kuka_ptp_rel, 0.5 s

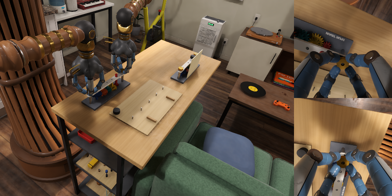R joints 41 88 -95 129 84 -87 -52, 505 -91 97, 0 0 -100, -77 64 0, 24, tips 0 -21 179, 21 1 179, 0 22 179, -22 1 179. L joints 49 92 -98 129 86 -82 52, 525 160 97, 0 0 -100, -89 46 0, 24, tips 0 22 179, 23 -1 179, 1 -22 178, -21 -1 179. Torso joints 331. Camera 1039 -658 703, -30 71 -64, 88 47 11

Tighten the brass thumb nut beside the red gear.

R: PTP_REL {A1 0.17, A2 -2.31, A3 1.49, A4 -0.04, A5 -0.81, A6 -2.63, A7 51.71}
R: GRIP(9.2)
R: SET_middle({middle_x -0.5, middle_y -1.1, middle_z -0.4})
R: SET_ring({ring_x 0.2, ring_y -1.2, ring_z -0.3})
L: PTP_REL {A1 -0.14, A2 1.34, A3 -0.59, A4 0.02, A5 0.65, A6 1.35, A7 -51.99}
L: GRIP(9.3)
L: SET_middle({middle_x -1.0, middle_y 0.9, middle_z -1.0})
L: SET_ring({ring_x -1.0, ring_y 0.9, ring_z -0.2})
SET_torso({t1 -1.4})
